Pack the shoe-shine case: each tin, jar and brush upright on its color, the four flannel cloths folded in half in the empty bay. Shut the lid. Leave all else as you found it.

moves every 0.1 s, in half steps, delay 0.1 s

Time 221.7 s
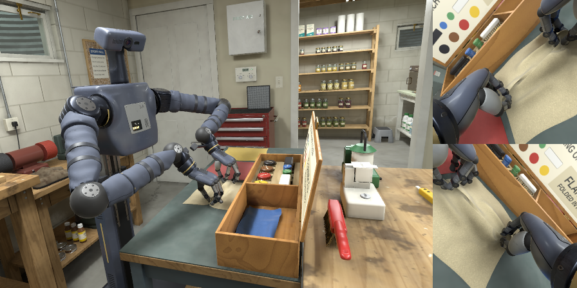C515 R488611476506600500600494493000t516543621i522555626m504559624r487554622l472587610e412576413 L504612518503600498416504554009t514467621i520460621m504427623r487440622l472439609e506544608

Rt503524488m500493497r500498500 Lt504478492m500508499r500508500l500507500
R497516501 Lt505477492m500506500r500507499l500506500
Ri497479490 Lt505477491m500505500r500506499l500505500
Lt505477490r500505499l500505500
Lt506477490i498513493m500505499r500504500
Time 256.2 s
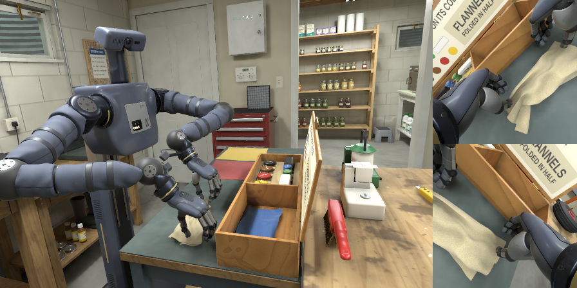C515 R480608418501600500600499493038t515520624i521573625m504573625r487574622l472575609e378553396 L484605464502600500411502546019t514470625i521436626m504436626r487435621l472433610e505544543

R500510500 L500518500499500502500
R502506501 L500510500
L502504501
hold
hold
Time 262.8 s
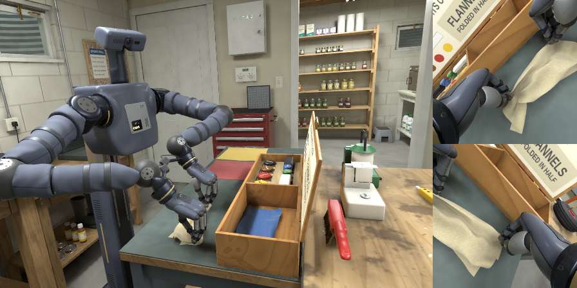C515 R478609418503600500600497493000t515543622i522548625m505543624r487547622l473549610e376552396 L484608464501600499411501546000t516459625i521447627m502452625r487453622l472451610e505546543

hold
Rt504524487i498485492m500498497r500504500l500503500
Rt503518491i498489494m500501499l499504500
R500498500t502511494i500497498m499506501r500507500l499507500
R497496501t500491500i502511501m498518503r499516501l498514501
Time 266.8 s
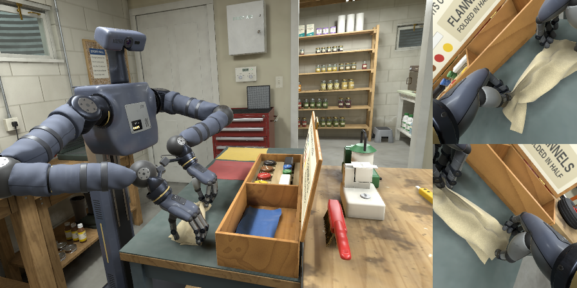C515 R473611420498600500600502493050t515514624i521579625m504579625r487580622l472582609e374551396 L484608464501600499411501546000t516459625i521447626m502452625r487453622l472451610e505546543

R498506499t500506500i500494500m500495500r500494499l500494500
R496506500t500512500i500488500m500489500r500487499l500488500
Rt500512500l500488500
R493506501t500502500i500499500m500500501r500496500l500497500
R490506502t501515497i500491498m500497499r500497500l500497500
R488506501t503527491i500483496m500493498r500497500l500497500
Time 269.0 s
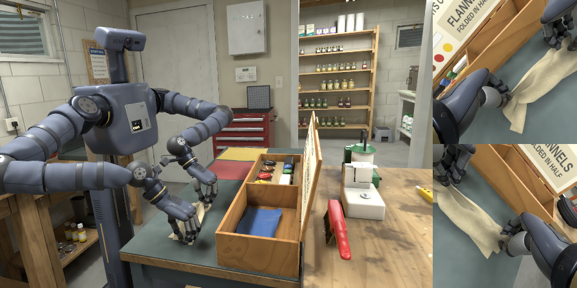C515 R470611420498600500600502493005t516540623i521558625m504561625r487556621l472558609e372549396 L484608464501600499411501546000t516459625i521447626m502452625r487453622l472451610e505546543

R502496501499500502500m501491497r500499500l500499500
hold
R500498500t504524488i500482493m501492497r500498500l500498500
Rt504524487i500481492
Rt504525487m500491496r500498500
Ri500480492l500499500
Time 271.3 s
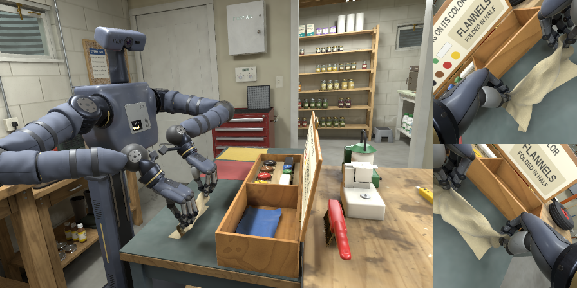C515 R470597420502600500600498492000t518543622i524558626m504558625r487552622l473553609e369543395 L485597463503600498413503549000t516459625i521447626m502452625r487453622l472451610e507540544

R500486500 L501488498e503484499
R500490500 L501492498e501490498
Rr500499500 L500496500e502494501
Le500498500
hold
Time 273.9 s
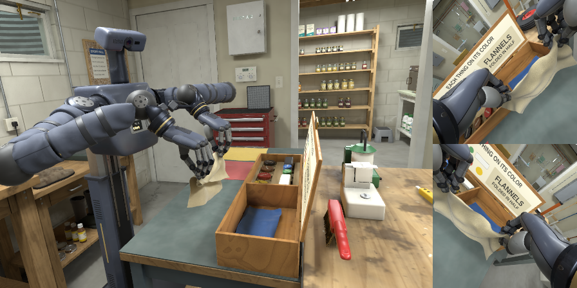C515 R485562416511599499599489490000t518543622i524558626m505558625r487551622l473553609e384542393 L499562458509599494417510555000t516459625i521447626m502452625r487453622l472451610e510521548

hold
L500500500
hold
hold
hold
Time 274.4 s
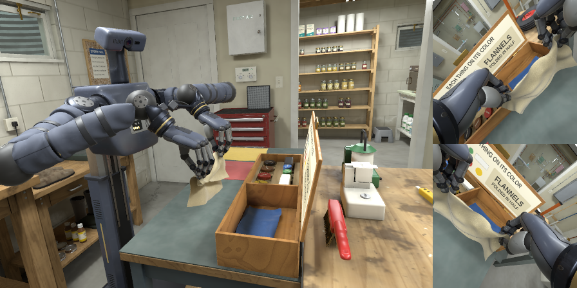C515 R485562416511599500599489490000t518543622i524558626m505558625r487551622l473553609e384542393 L499562458509599494417511555000t516459625i521447626m502452625r487453622l472451610e510521548

hold
hold
R495502502499500502500 L495500502
R490504502 L487504502502498501500
R480506503500500504500 L480506503503498504500
R473506504501500507500 L474508502503500506500
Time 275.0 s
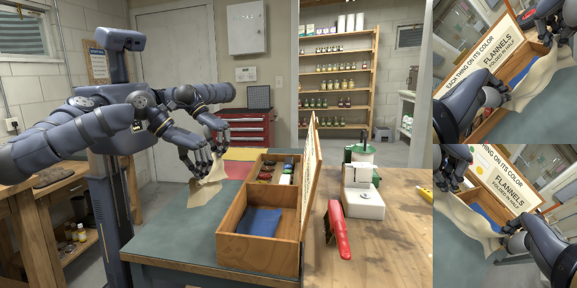C515 R483563416509600499599490490000t518543622i524558626m505558625r487551622l473553609e383542393 L497563459508600495417510555000t516459625i521447626m502452625r487453622l472451610e509521548

R468510505500498509500 L469510504505500507500e494498486
R463512505502498510500 L463512505505498507500
R460512506502498510500 L461512504505498507500
R460512506502498510500 L459514505507500508500
R461514504501498512500 L461514504506500510500
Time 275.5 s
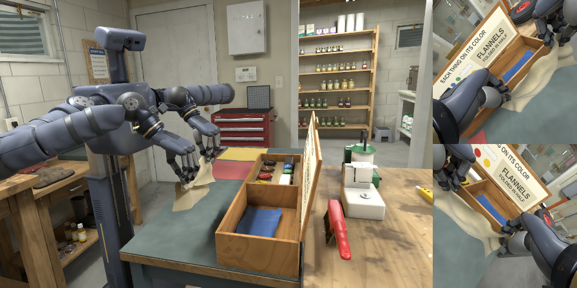C515 R472566417500600500600500491000t518543622i524558626m505558625r487551622l473553609e375538393 L486566460500600500416500554000t516459625i521447626m502452625r487453622l472451610e507522543

R461514504501500512500 L461514504506498510500
R462512507502500510500 L461512504505498507500
R462512507502498510500 L460512506505498507500
R462512507500498509500 L460512508505500507500
R464514508501500507500 L461514509503500506500
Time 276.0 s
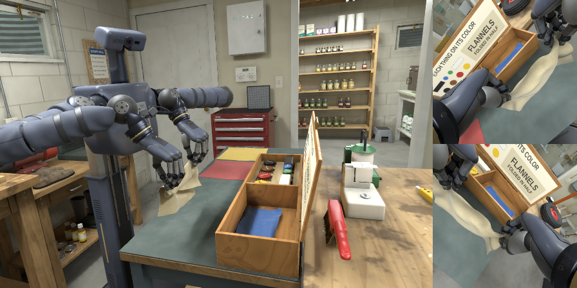C515 R461570419491600500599509492000t518543622i524558626m505558625r487551622l473553609e367534394 L475570462493600505416491553000t516459625i521447626m502452625r487453622l472451610e505525538

R465514511501500507500 L462514511503500506500e494504490
R467512512501500507500 L462512511503500506500e493500487
R468512510501500507500 L462512511504500505500e493492487
R468512510501500507500 L460514511504500505500e493480487
R468512510501500507500t502528485 L460512511503500506500e490470485
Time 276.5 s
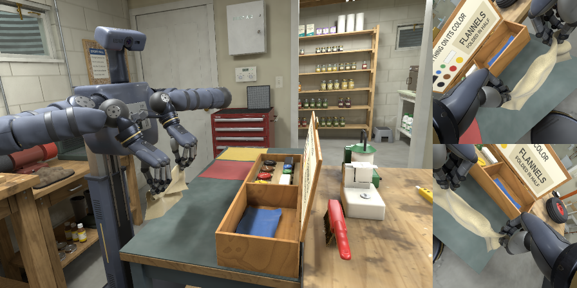C515 R452574422484599501598516492000t518543622i524558626m505558625r487551622l473553609e360529395 L464574465488599508416485552000t516459625i521447627m502452625r487453622l472451610e503524535

R466512509502500505500 L462512511503500506500e492474489
R466514509502500505500 L462512511503500506500e490488485
R468512510499500506500 L462512511503500506500e491500486
R468512510501500507500 L462514511503500506500
R470514509502500505500 L466514509504500505500
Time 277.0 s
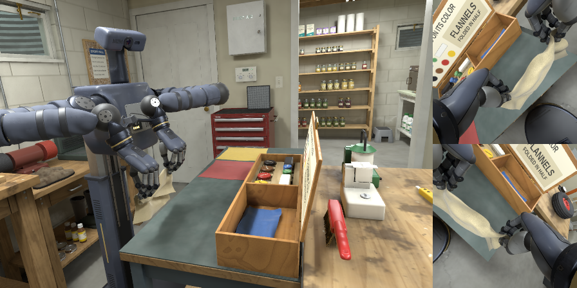C515 R443577424479598501598521492000t518543622i524558626m505558625r487551622l473553609e354524397 L455577468482598511417479552000t516458625i521447627m502452625r487453622l472451610e501521532

R484520505500500500500 L482520504502500501500
R500526500500500496500 L500526500497500496500e499524497
R514530494499500493500 L516530495495500493500e504526502
R524530490498500490500 L527530492494500490500e504518505
R528526490499500486500e505508496 L530526491491500486500e505524507
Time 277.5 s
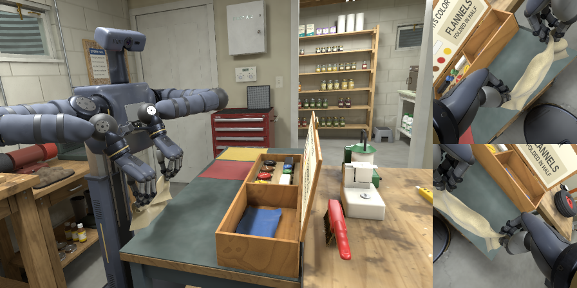C515 R443584424483599501598517492000t518543622i524558626m505558625r487551622l473553609e352522399 L454584467486599509416483552000t516458625i521447627m502452625r487453622l472451610e500527530

R527524492498500483500e504504497 L532524492491500486500e506538510
R528522490498500483500 L532522492491500486500e505540512
R527524492498500483500 L532524492490500485500e502542510
R527518492498500483500 L529520493490500485500e502542513
R523514492500500484500 L524514493491500486500e498538508
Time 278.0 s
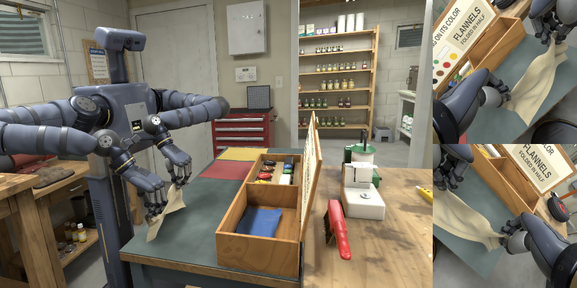C515 R451591421499600499600501492000t518543622i524558626m505558625r487551622l473553609e353524398 L463591464499600501415499553000t516458625i521447627m502452625r487453622l472451610e501537533

R517510493499500488500 L516510495494500490500e497530505
R511506497499500493500 L511506497497500494500e501522507
R505502498500500496500m500489495 L505502498
L502502501498500499500
hold
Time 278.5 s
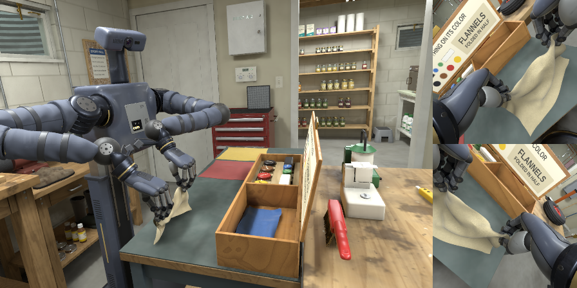C515 R454592420505600500600495492000t518543622i524558626m504558625r487551622l473553609e354525398 L466592463505600498415505553000t516458625i521447627m502452625r487453622l472451610e501542534

hold
Ri495479491
hold
R499496502499500502500i495480491 Le499508502
R496490503500500504500l500499500 Le496514500
R491482504501500507500r500499500 Le496520503
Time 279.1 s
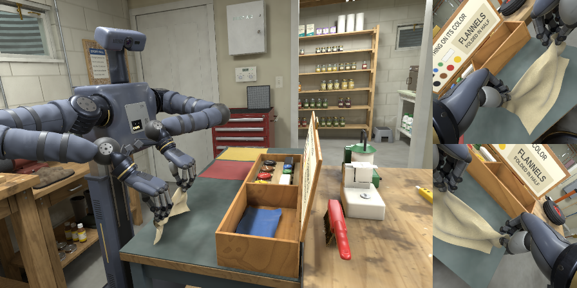C515 R454592420504600499600496492000t515545622i525556626m504557625r487551622l473553609e354525398 L466592463505600497415505553000t516458625i521447627m502452625r487453622l472451610e501544535

R486478506501500512500i495481492 L497500501502500501500
R482476508500500516500t505526486 L491504504503500504500e496516500
R477478508500498516500i496480491 L488506505
R471488512502500517500i498478490 L488506505501500503500
R467498512502500517500 L491504504
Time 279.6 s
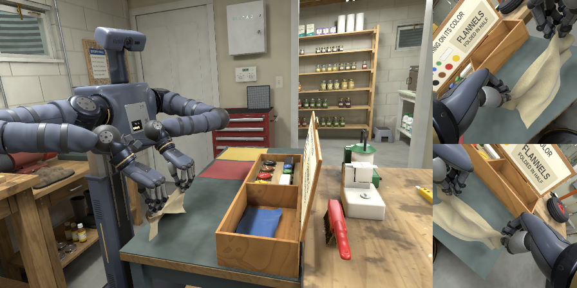C515 R450587422493600500600507493000t513546621i520559626m504557625r487550622l473552609e353524398 L465593464503600498415503553000t516458625i521447627m502452625r487453622l472451610e500547535

R464504512500500516500 L495504502502500501500
R465506511501500514500i494481491 L496504503
R470510509501500512500i492483492 L490508506501500503500
R476516507500500509500 L483514507503500504500
R490524502499500502500 L482518508
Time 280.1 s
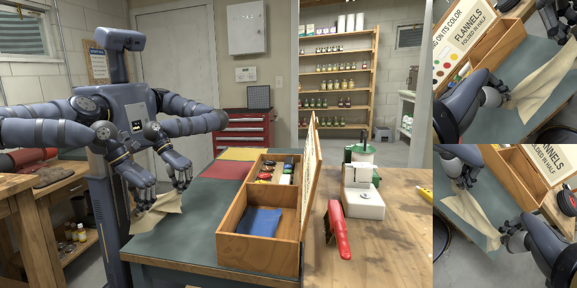C515 R440588425480598501598520493000t516547621i529554625m504557625r487550622l473552609e351522399 L462594464501600499415501553000t516458625i521447627m502452625r487453622l472451610e499549534

R505532496499500493500i493481492 L486520509
R518532492499500488500m501489495 L493516505
R524530490499500486500 L499508502
R526528489500500484500l500499500 L502508501
R527526492500500484500t504524487r501499500 L502512501e496518507
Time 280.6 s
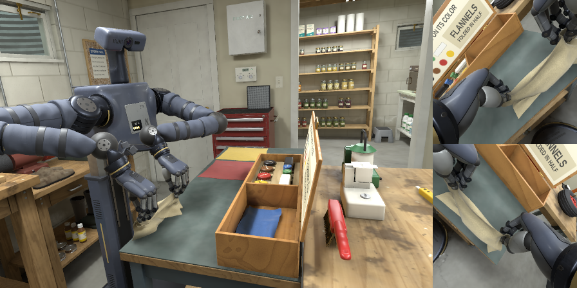C515 R443596424487599500599513492000t515548621i525555626m504557625r487550622l473552609e352523398 L459598466500600500415500553000t516458625i521447627m502452625r487453622l472451610e498552533

R528526490499500486500i494481491 L503512499e495526509
R528526490498500487500 L504508500e495524509
R524522493499500488500 L504506500e499512506
R519518494498500490500 L503504499
R514514494499500493500
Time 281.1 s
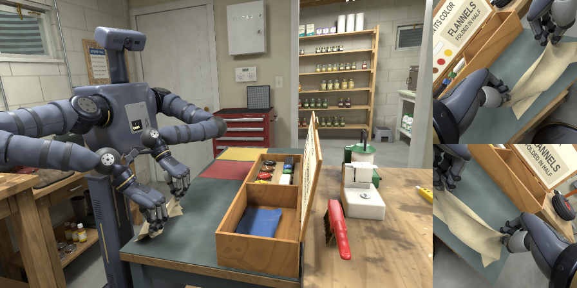C515 R450603422499600500600501493000t515548621i527555626m504557625r488549622l473551609e355528397 L460601465500600500415500553000t516458625i521447627m502452625r487453622l472451610e497556535

R509508496500500496500 L499502502
R504504497499500497500
hold
hold
hold
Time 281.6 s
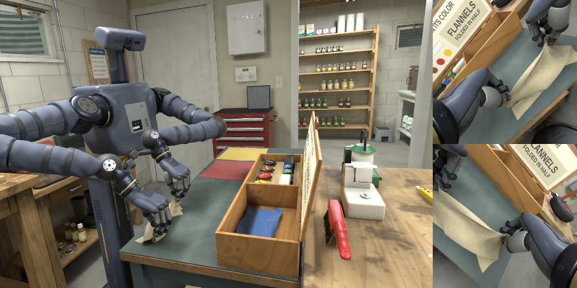C515 R452604421502600500600498493000t515548621i527555626m504557626r488549622l473551609e356529397 L460602465500600500415500553000t516458625i521447627m502452625r487453622l472451610e497556535

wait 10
Lt503469484i498521491m502506496r500497500l499498500
Lt501489494i499502499m501495499r500493500l498489501
Lt500510499i500490499m500485500r500483500l498482501
Lt499517500i500486499m500483501r500481500l500482500
Lt499521501i500487498m502483501l501489499
Lt499512500m501492500l501494499
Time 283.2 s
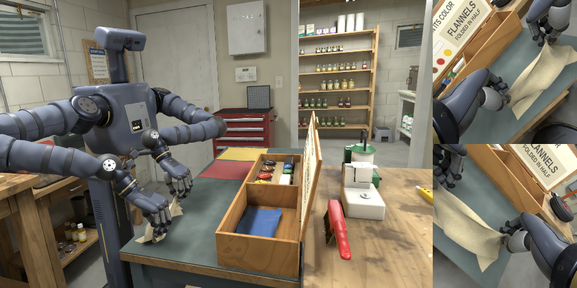C515 R452605421502600499600498493000t515548621i527555626m504557625r488549622l473551609e356529397 L460602466500600500415500553010t516464624i521439626m503439625r487439622l470435610e497556535

Lt500503500i500498500l501497499
Lr500499500
hold
hold
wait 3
R504498500 L500494500
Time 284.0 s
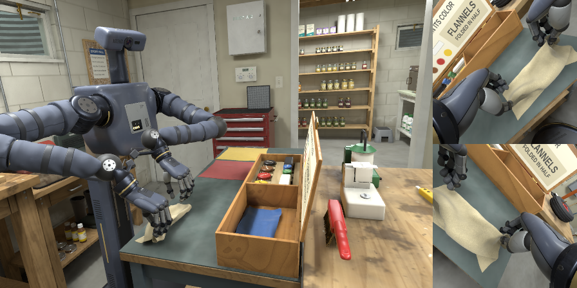C515 R452604421502600499600498493000t515548621i527555626m504557625r488549622l473551609e356529397 L460601466500600500415500553028t515475624i521432626m504431625r487431622l472429609e497556535

R508496498 L497488501498500499500
R514494496 L496482503
R519492494501500498500 L496476503499500497500
R525490491 L500472500497500496500
R532490490499500497500 L505470498496502495500
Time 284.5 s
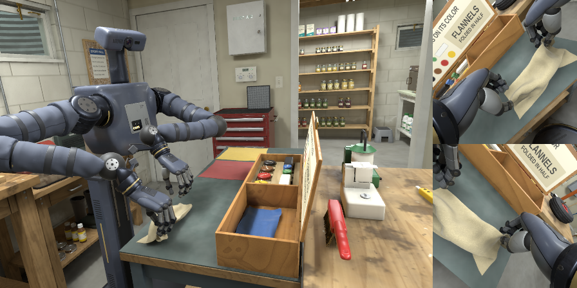C515 R457603419503600500600497493000t515548621i527555626m504557625r488549622l473551609e358531396 L459596466502600498415502553028t515475624i521432626m504431625r487431622l472429609e497554534

R536494488500500496500 L517478498498500495500
R537500486 L526488498497500496500
R537502486499500497500 L530494495497500496500
R536502488497500496500 L528494495497500496500
R531504489 L523496494
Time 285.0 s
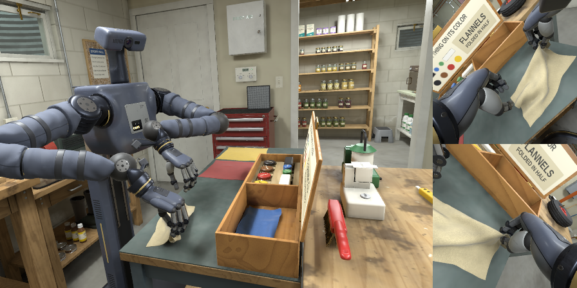C515 R467603416506600499600494493000t515548621i527555626m504557626r488549622l473551609e364538395 L466592464506600496416507553028t515475624i521432626m504431625r487431622l472429609e500552536

R525504491499500497500 L520498497499500497500
R518502492 L514498499499500497500
R512500495501500498500 L508498498e505490503
R505500498
L502500501
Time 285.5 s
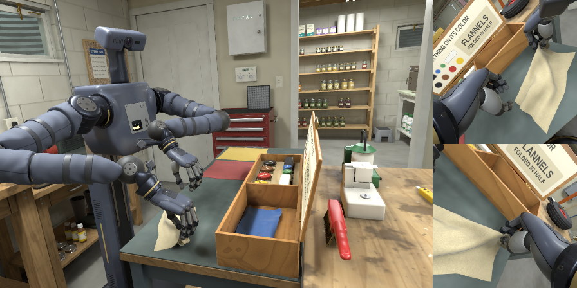C515 R471603414507600500600493493000t515548621i527555626m504557626r488549622l473551609e368541395 L469592464507600495416509553028t515475624i521432626m504431625r487431622l472429609e501550538

R500500500
hold
hold
R503502499
R505506498
R509512500
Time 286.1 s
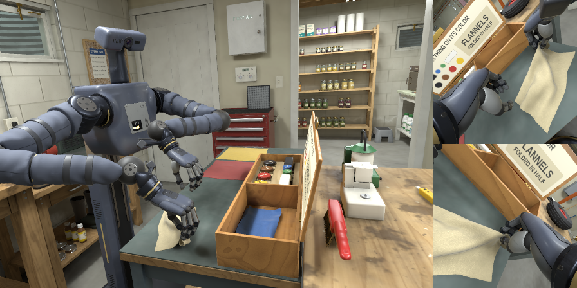C515 R472604414507600500599493493000t515548621i527555626m504557626r488549622l473551609e368541395 L470592464507600495416509553028t515475624i521432626m504431625r487431622l472429609e501550538

R513516500
R512514499
R507510499
hold
hold
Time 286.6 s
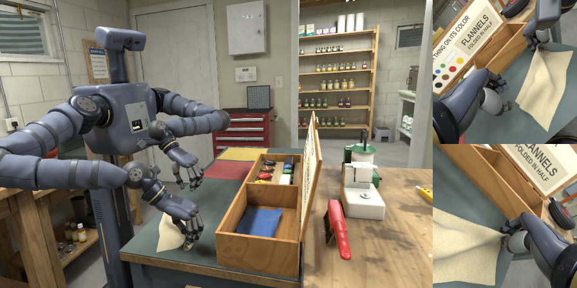C515 R474607413507600500599493493000t515548621i527555626m504557626r488549622l473551609e371544395 L470592464507600495416509553028t515475624i521432626m504431625r487431622l472429609e501550538

R500500500500502500500
hold
hold
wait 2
Rt502512494i494489495m500496498r499507501l498507501
Rt500488501i495507499m500510499r499517501l498518502
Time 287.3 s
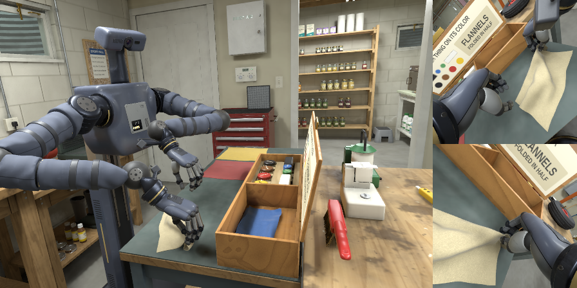C515 R474607413507600500599493492000t515548621i526555626m504558626r488550622l472553609e371545395 L470592464507600495416509553028t515475624i521432626m504431625r487431622l472429609e501550538

Rt500470504i496518500m500519500r500526500l500526500
Rt501467504i498519500m500518500r501519499
Rt500476502i498517500r501510499
Rt500491500i498508500r500505500l501505499
Rt500499500i499503500
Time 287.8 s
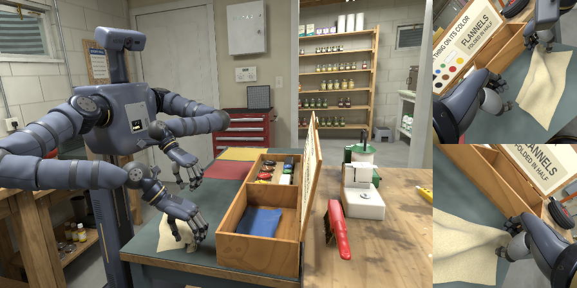C515 R474607413507600500599493492047t515515625i521577625m504577625r488575622l472579609e371545395 L470592464507600495416509553028t515475624i521432626m504431625r487431622l472429609e501550538

Rt500501500
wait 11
R500494500t500499500m500501500r500502500l500501500 L497500501t500508500i500492500m500492500r500491500l500492500
R500488500 L496500500500498500500t500510500i500490500m500490500r500490500l500490500
R500482500 L494502499500496500500l501492500
R497476501 L492502498500494500500
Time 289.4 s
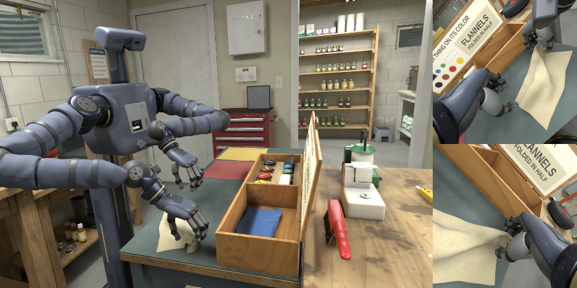C515 R474606413507600500599493492047t515516625i521578626m504578625r488579622l473581609e371544395 L469592464507600496416509553040t515480624i521425626m504425625r487424622l472423609e501550537

R493470501499498502500 L487504500501490503500l500499500
R489468503 L482508499501488503500
R479476505499496502500 L479512498501486503500
R469486506501492503500 L477514497501484503500
R464494508500492504500 L475516496503482504500
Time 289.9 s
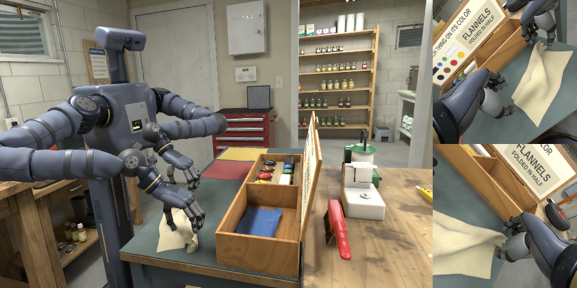C515 R471598414506600499600494495048t515515625i521578626m504579625r488579622l473581609e366538394 L465594463506600497410506543048t515485624i521422626m504421625r487421622l472419609e496554532

R464502508500492504500 L475518496503482504500
R468510508500492504500 L475522496503482504500
R472516505502494505500 L475524496500484504500e477510479
R479518505502496505500 L479524498500488504500e484502483
R485518503501496503500 L485520499501490503500e487502486
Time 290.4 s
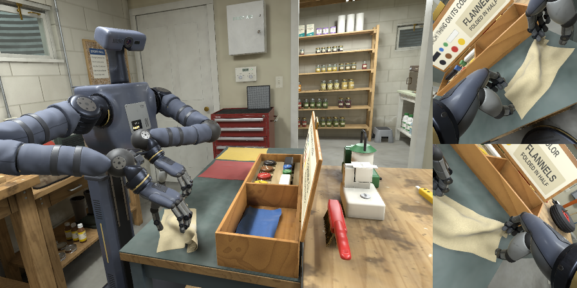C515 R462600416502600500600498502048t515515625i521578626m504579625r488579622l473581609e361534395 L458600462502600499404502528048t515485624i521422626m504421625r487421622l472419609e489558526

R489514503 L489516499501492503500e490502490
R492510502499498502500 L492510498
L496504500502498501500
hold
hold
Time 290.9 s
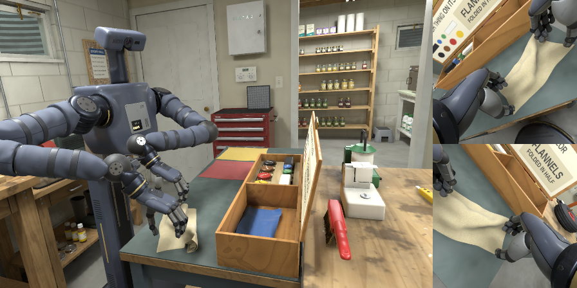C515 R459603416500600500600500504048t515515625i521578626m504579625r488579622l473581609e361534395 L455603462500600500403500523048t515485624i521422626m504421625r487421622l472419609e487559524

R504504502 L503504499
R506508501 L505508498498500499500
R508514502501502498500 L507514499
R509520500 L510520498
R506524501 L507524499
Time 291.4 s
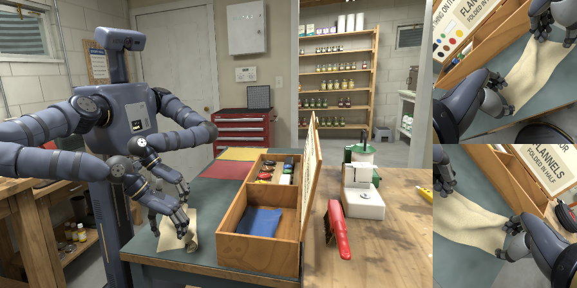C515 R461605417501600500600499503048t515515625i521578626m504579625r488579622l473581609e362535395 L456605461501600500403501523048t515485624i521422626m504421625r487421622l472419609e487559525

R504524500 L504524500e495520509
R502518501 L502518501e493524510
R500512500 L500512500e494520508
Le495512504
Ri500501500
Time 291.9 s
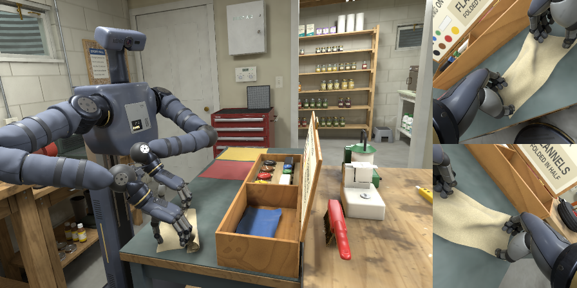C515 R462611417501600500600499503048t515515625i521578626m504579625r488579622l473581609e363538395 L457611461501600500403501523048t515485624i521422626m504421625r487421622l472419609e486564527

R500500500
L499502502
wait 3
R500502500 Lm501501501
R500504500 L500502500
R500506500
